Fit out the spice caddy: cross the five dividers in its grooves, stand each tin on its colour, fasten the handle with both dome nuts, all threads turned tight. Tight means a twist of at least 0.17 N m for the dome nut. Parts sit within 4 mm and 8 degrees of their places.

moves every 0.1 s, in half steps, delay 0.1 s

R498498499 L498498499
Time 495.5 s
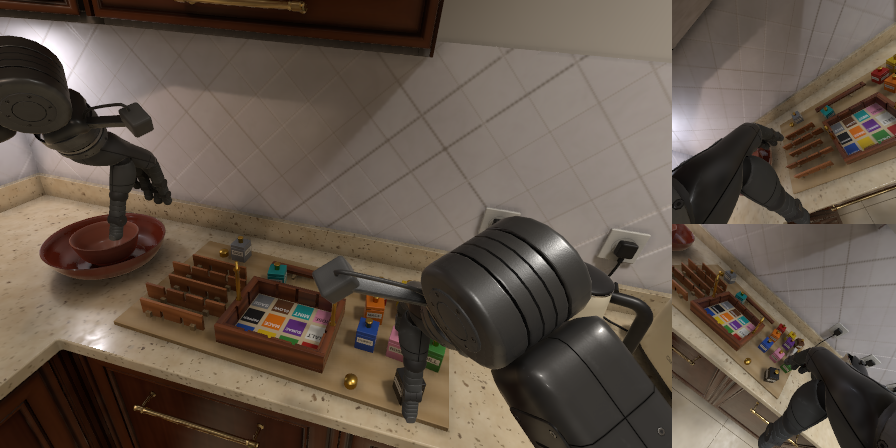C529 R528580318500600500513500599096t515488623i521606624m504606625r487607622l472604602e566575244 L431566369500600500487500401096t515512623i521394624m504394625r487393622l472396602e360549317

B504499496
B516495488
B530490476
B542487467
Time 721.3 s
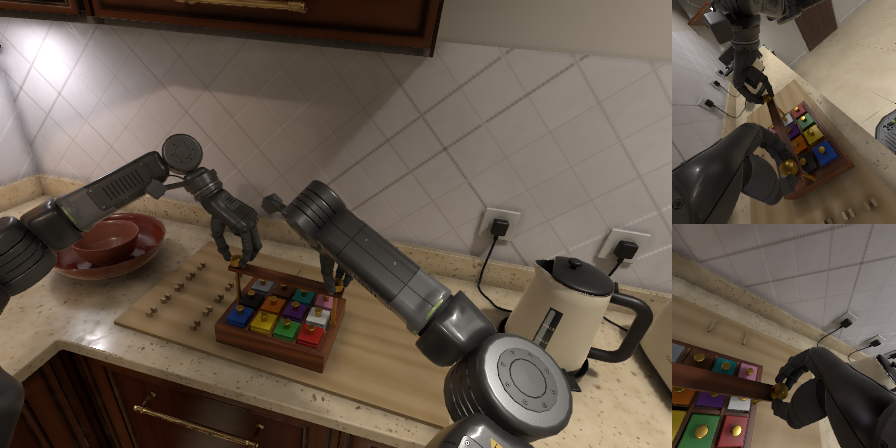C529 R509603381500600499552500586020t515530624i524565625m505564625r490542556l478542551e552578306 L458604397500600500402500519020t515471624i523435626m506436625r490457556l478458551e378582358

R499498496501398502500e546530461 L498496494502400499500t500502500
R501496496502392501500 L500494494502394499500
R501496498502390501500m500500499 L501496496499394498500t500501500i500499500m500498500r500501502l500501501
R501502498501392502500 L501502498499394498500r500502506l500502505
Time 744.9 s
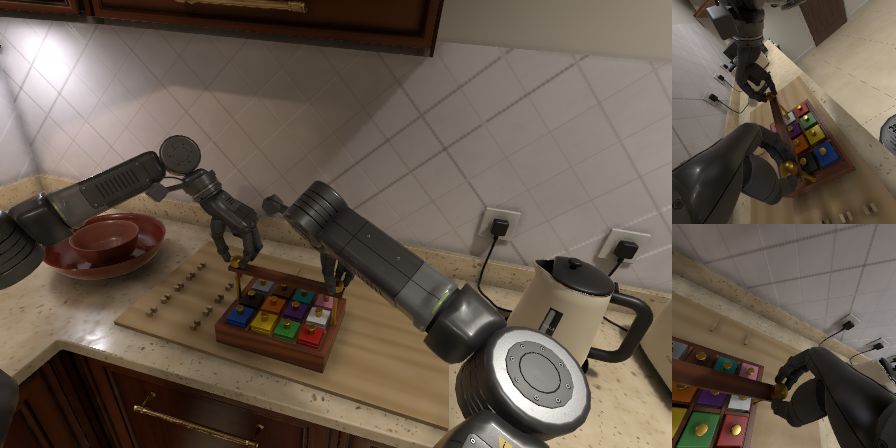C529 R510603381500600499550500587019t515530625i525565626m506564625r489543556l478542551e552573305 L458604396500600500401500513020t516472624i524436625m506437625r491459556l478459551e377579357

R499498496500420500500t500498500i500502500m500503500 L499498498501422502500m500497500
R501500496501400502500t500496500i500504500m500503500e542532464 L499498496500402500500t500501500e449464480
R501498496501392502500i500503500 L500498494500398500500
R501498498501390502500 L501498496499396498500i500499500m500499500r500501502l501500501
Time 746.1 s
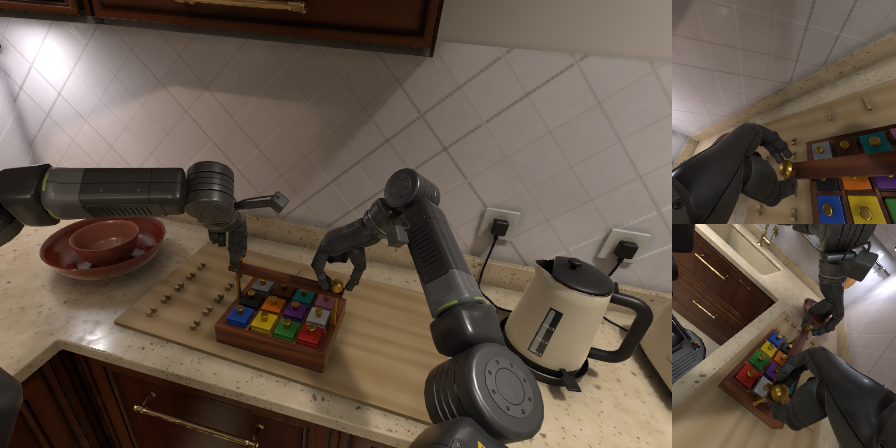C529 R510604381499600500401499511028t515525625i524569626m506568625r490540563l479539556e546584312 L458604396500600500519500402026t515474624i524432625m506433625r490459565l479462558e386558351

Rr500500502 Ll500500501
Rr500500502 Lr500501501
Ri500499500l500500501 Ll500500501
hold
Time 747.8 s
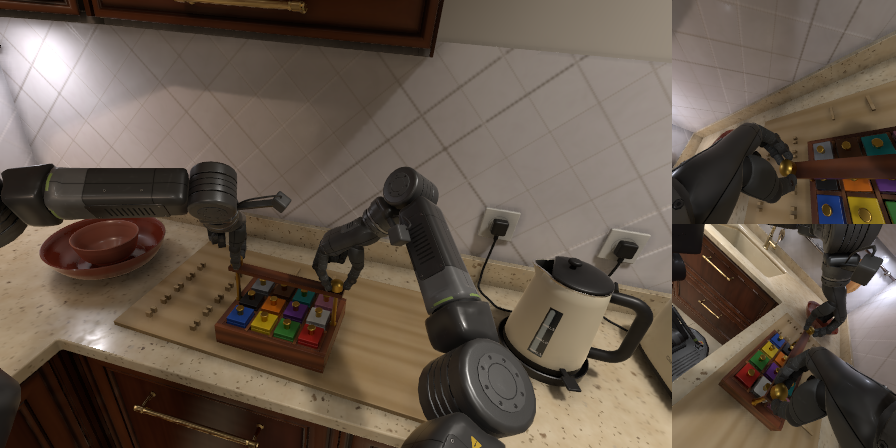C529 R510604381500600500401500513019t515529625i524562626m507564626r490540566l478539559e547585312 L458604396500600500516500401019t515470625i524437626m506435625r490460566l478461559e385558351

R499498498500538500500t502520493i498490496m499491496 L499498498500538500500t501487496i499506498m500507498r500500497
R499498496500568500500t502520493i498489496m500490496r500500497e551502458 L498498499500564500500l501499497e444520500
R499496496500592500500t502518494i498488496r500500497l501500498 L497498497499588498500r500500497
R499496496502604499500l500500498 L497496497499600498500t500486496i499506498m500506498r500500497l501500498
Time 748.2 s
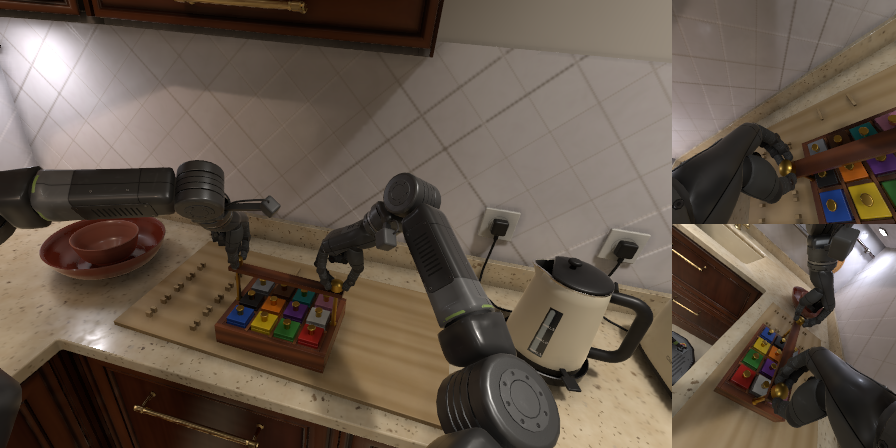C529 R510604381500600500412501547015t514532624i524562625m506563625r490540562l479539556e556585304 L458604395500600500482500402016t516469624i524438625m506436625r490460564l479460557e375562351

R498496499502608499500r500500497l500500498 L498498499499602498500t500484495i499507498m500507497l500500498e445548504
R498496499500610500500t504518494l500500498 L498498499500604500500t500483494i498508497m500509496r500500497l500500498
R498496499500610500500t504519494i497489497r500501497l500501498 L498496501499604498500t500482494l500500498
R498496499500608500500 L498496501499604498500r500499497l500499498
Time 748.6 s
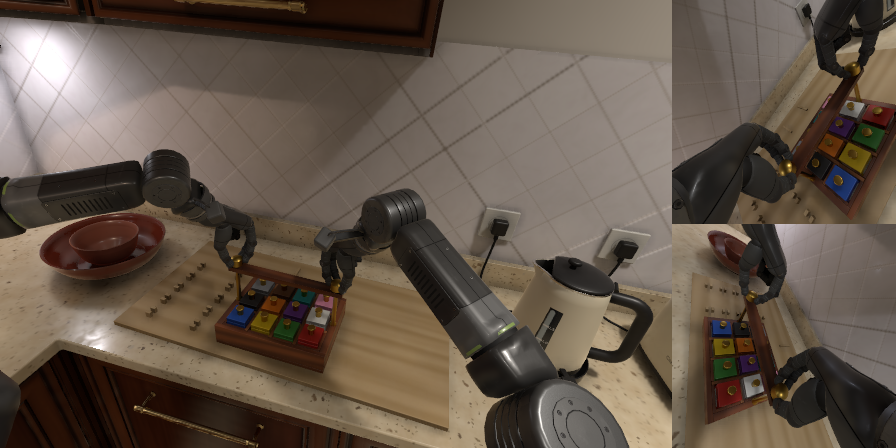C529 R510604381501600499467501594015t514532624i525561625m506562625r490540559l479540554e560580298 L458604395499600500422499437016t516468624i523438625m506436625r490460560l479460554e368572353

R498496499500608500500e467454523 L498496501499604498500r500499497l500499498
R498498499500608500500r500501498l500501498 L500496500502604499500
R499496498500602500500 L500496500501598498500
R499496498500570500500 L502496499499566498500m499508497r500499499l500499499
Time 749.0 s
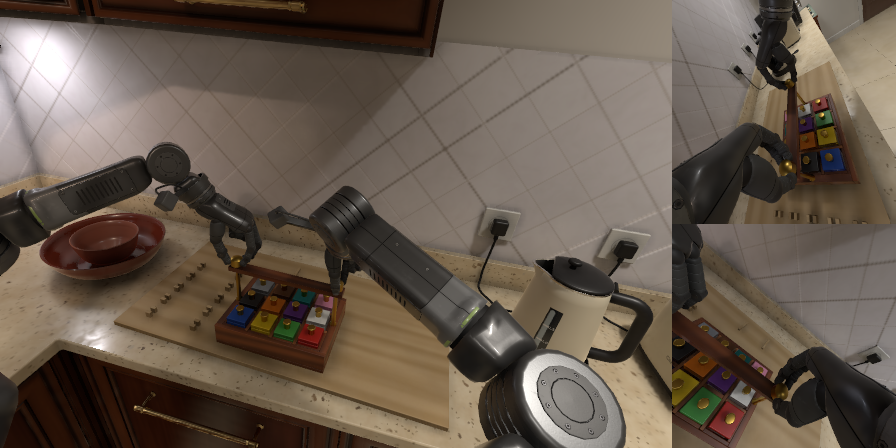C529 R510604381500600500548500588015t514531624i524561626m506562625r490541557l478541551e553572304 L458604396500600500401500512016t516468624i523438625m507437625r490459557l478459552e377580357

Rt505519493r500502499
L501496498500506500500
Lt499482494r499499499
Rt504514496i498492497m500494498l500501500
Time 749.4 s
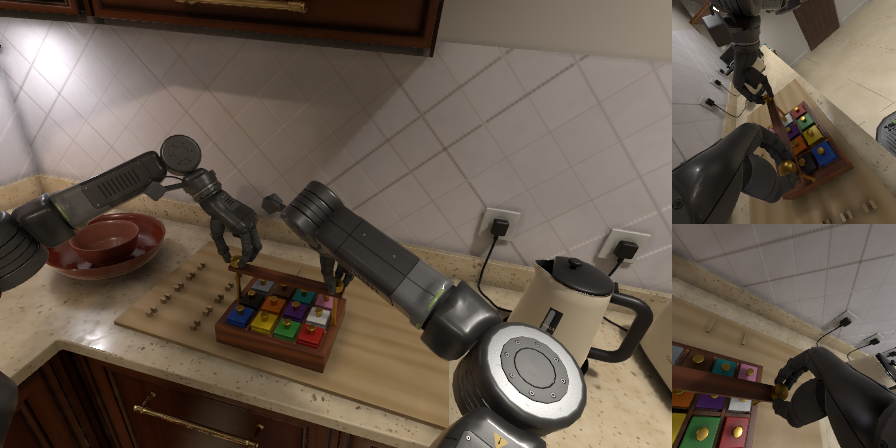C529 R510604381500600500559500581015t514531624i524561626m506562625r490543556l478541551e550572306 L458604396501600500403501524016t517468624i523438625m506437625r490458557l478458551e380581357

hold
hold
Rt504514496
Lt498482494i499508498
R499496496
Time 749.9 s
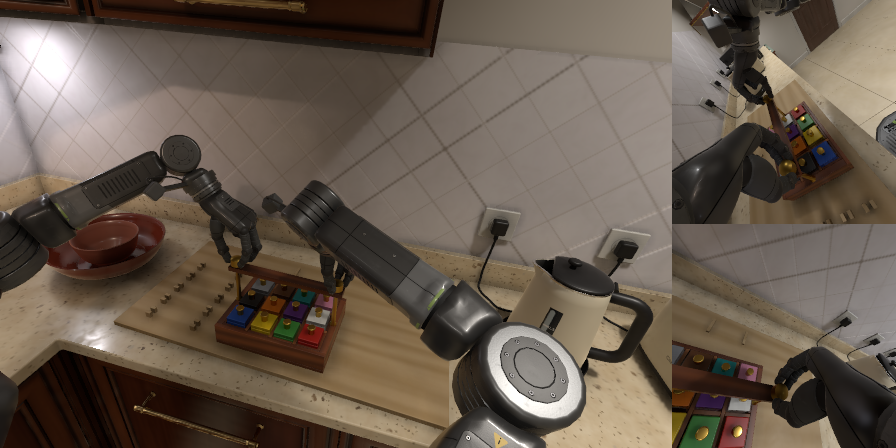C529 R510604381500600499558500581016t514531624i524561625m506563625r490543556l478542551e550572306 L458604396501600500403501525016t517468624i523438625m506437625r489458556l478458551e380581358

hold
hold
R499496496500496500500t503511497i498493498m500495498 L502496499501496502500t498486496i499506498m500506498e499490496
R499496496500490500500t501504499i499498499m500498499 L502496499501490502500t499495499i500502500m500502500
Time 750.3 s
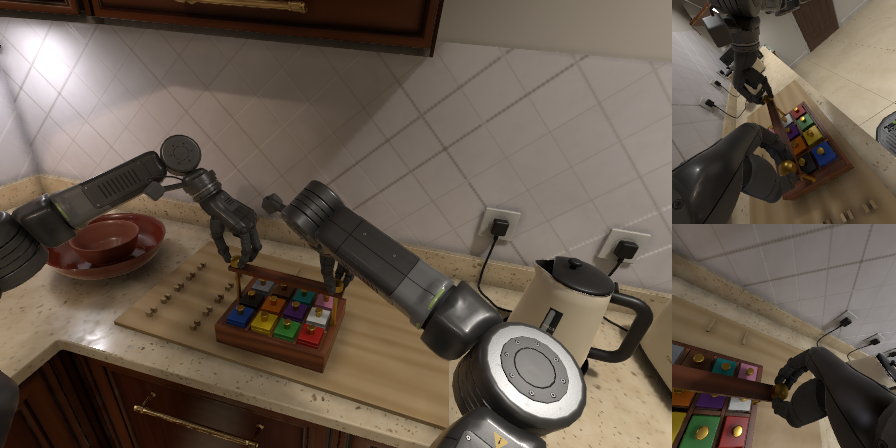C529 R510604381500600499558500581016t514531624i524562626m506563625r490543556l478542551e550571306 L458604396501600499403501524016t516468624i523438625m506437625r489458556l478458551e380580357

R499496496500480500500t500499500i500501500m500501500 L502498499501478502500t500501500i500499500m500499500
R499496496501464502500t500499500i500501500m500501500 L502498499501462502500t500501500i500498500m500499500
R499496496501434502500t499498500i500501500m500502500 L501498498501434502500t500501500i500498500m500498500
R499498496500408500500t500497500i500502500m500502500e542528464 L501498496500410500500t500502500i500498500m500497500e444474482
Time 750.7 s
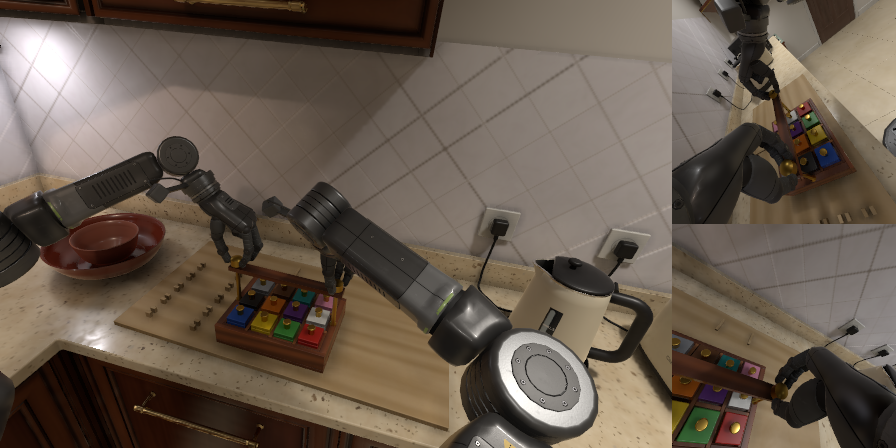C529 R509604381500600499542501591020t515530624i524564626m506565626r490543556l478542551e555574302 L458604396500600500400500505020t516471625i524436625m506436625r489458556l478458551e374578356

R501498496500396500500t500496500i500503500m500503500 L500498494500400500500i500497500
R501498496501396502500t500497500i500503500 L500496494500400500500t500502499
R504498499501394502500 L501496496499398498500r500501501l500501501
R504500499501392502500 L499498498499394498500r501503503l500500503e517446487
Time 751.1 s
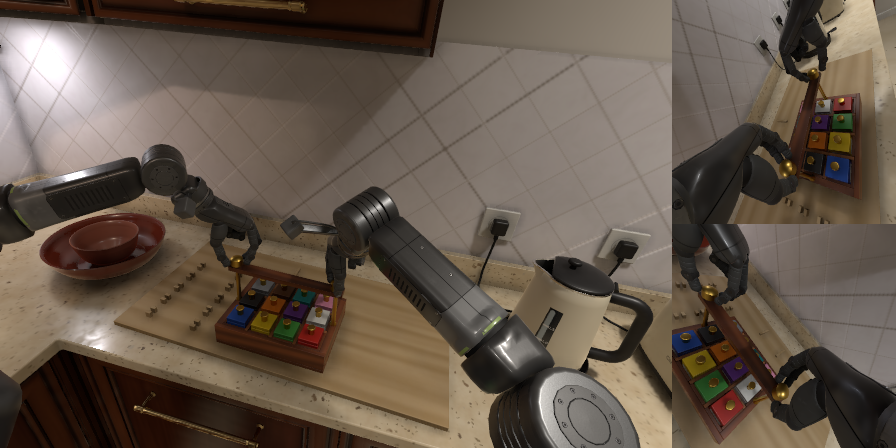C529 R509603380500600499472501596027t515526624i524567626m506568626r490543556l478542551e561581298 L458604395500600499420499440025t516473624i524433625m506433625r489458556l478458551e367570352

R502498499502390501500r500498504l501498503 L502498499500394500500t499501500r500502506l500501504
R500498500502390501500l501497504 L502496499500394500500r500501505l501503504e564444493
R500500500500388500500r500498507l500499504 L501498498500394500500l501502504
R498498501500394500500i499500499l500499502 L499498498501398502500m500499500r500500502l501501504
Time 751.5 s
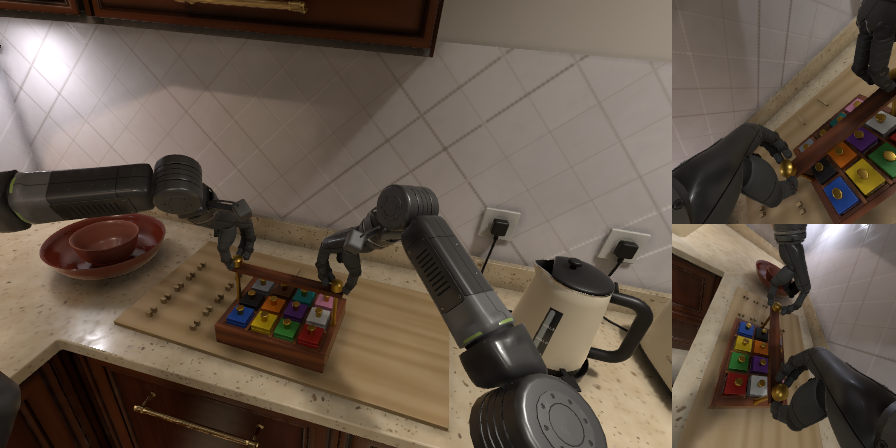C529 R510603381500600500413500550027t515526624i524568626m506568626r490541559l479540554e553585307 L458604396501600499481500402026t515474624i524433625m506433625r490460562l478461556e378559351

R496498499502428499500l500500502 L499498496501432502500r500500502
Rr500500502 L499498496501468502500r500500502
Rr500500502l500500502 L497496495r500500502l500500501
R498496494 Lr500500502
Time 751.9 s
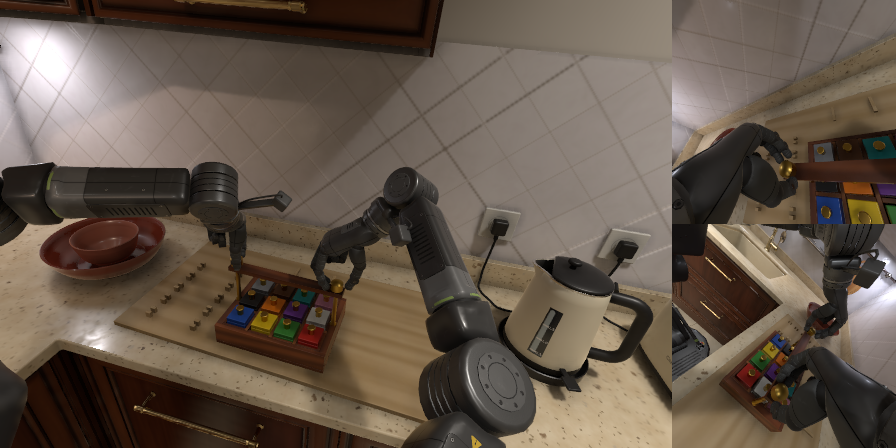C529 R510604381500600500401500510027t515526624i523568625m506568626r490540564l478540556e546584312 L458604396500600500520500402027t515474624i524433625m506432625r490460564l479461559e386557351

R499498496500500500500r500500502l500500502
R499498498
Rt500502500m500497499l501499502 Lt500499500i500502500m500502500
R499498498t500505500i500497500m500494499 Lt500496500i500505500m500505500
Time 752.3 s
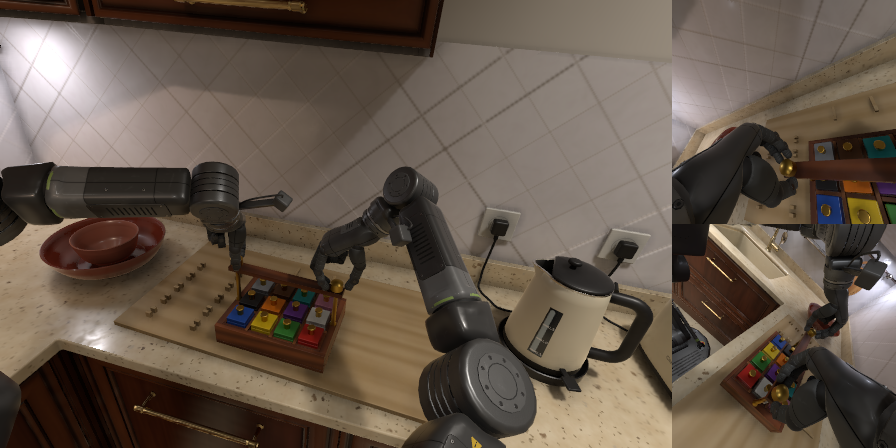C529 R510604381500600500401500510027t515526624i523568625m506568626r490540566l478540558e546584312 L458604396500600500520500402027t515474624i524433625m506432625r490460566l478461559e386557351

R499498498499502498500 L499498496500502500500i500505500
R501498498499504498500t500504500i500497500m500496500 Li500505500m500505500
R501498498500504500500t500499500i500497500m500501500 L499498496500504500500t500497501i500501500m501500500
R501498498500506500500i500497500 L499500496500506500500
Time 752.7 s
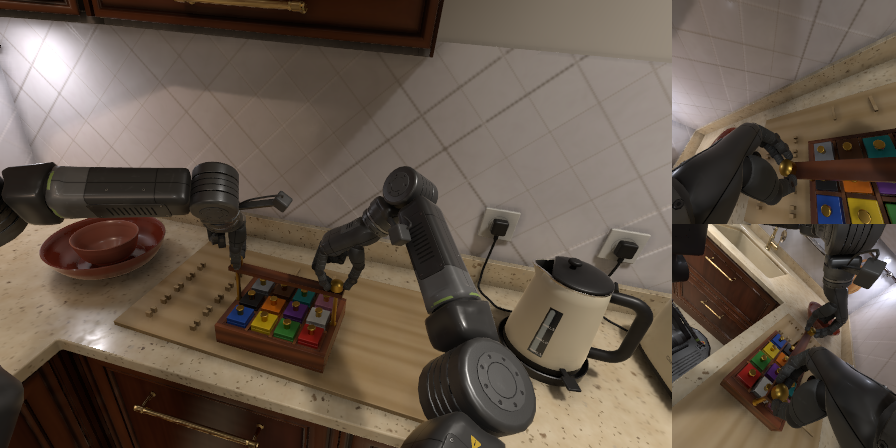C529 R510604381500600500401501512020t515529624i523565625m506564625r490540566l479539560e546584312 L458604396500600500520500402020t515471624i524436626m506436626r490460566l478461559e386557351

R501498498500508500500t500502499i500501500m500498499 L498500494500510500500t500499500i499504499m500502499
R501498498500520500500t501510497i499497499m500494498r500500498l500501499e519500485 L499498496500520500500t500492497i499508498m499507498r500499498l501500498e483500498
R501500498500536500500t502517495i499493498m500490497r500500497l501500497 L499498496500536500500t501485494i498512496m499511496r500500497
R501498496500564500500t501514496i499494498m500493497 L499498496500562500500t501482494i498512496l501500497
